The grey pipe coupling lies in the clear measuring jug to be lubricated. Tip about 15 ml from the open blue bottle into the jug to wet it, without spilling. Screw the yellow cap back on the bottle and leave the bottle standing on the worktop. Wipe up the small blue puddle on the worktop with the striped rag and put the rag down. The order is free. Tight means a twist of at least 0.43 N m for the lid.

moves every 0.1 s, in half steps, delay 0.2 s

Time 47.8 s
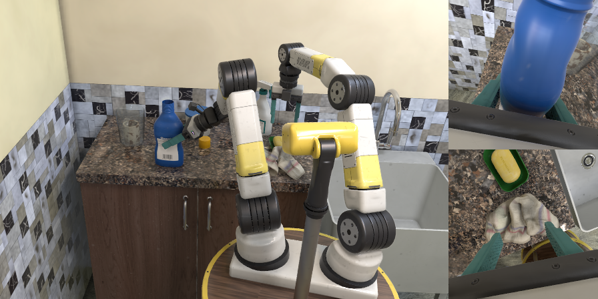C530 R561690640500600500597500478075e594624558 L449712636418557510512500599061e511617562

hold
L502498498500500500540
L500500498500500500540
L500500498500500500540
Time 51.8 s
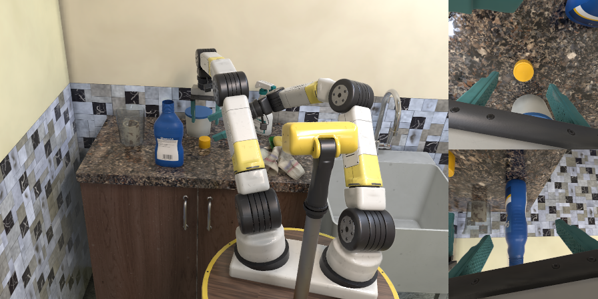C530 R490695633409540493515517403110e599633570 L485709674500600500401500511085e508636588

R443502495482526526500 L502498496
R461502495487518517500
R482500497495510510500
R494500497
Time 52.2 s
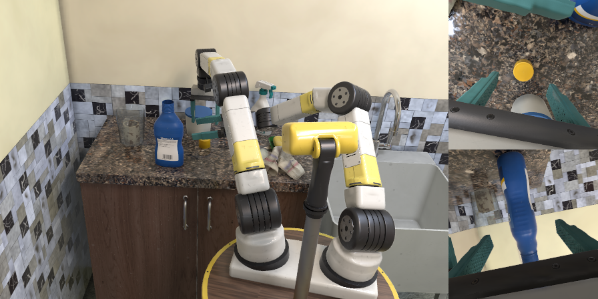C530 R476696633402520509492502400110e600638575 L485709673500600500401500511085e508636588

hold
R502498496500500500500
hold
R496500496 L502504498
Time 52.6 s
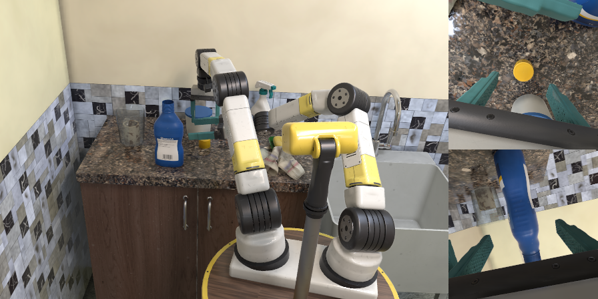C530 R474696633402517511489500401110e600639577 L485709673500600500401500511085e508636588

R484506497 L502516498
R464514501 L500534498
R444520505 L500552498
R430526506 L502566498
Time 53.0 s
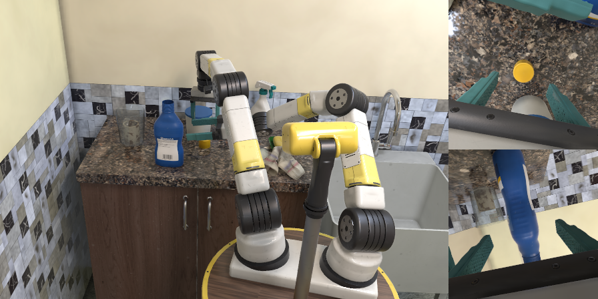C530 R471697633402518511489500401110e598640578 L485711674500600500401500511085e507636588

R422532506 L502570496
R428532506500500502500 L502562496
R440530503 L500550498
R456524502 L502536498
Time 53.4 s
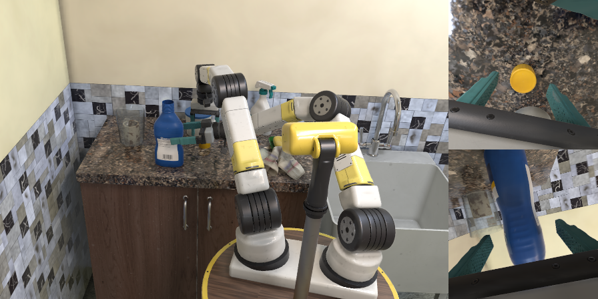C530 R455704635402518510489500401110e588649583 L485726674500600500401500512085e507638590

R468518501 L502526496
R484510499 L502516496
R496504498
hold
